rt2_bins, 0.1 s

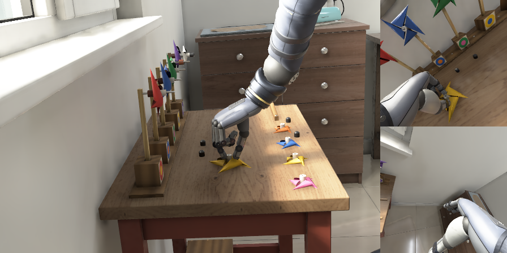R 544 -226 419, 0 0 -100, 100 0 0, 96, tips 15 -12 123, 21 106 124, 4 106 125, -13 107 122, -28 104 102. L 380 456 28, 5 4 -100, -82 -57 -6, 3, tips 15 -34 125, 16 -61 126, 6 -43 74, -10 -40 66, -22 -39 59. Base. Camera -214 1243 393, 64 -71 -29, -76 -65 -8

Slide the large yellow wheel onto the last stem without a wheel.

0 128 128 128 128 128 128 0 128 128 128 128 128 128 128 128 128 128 128 128 128 128 128 128 128 128 128 128 128 255 128 127 128 128 127 129 128 128 128 128 128 128 128 128 128 128 128 128
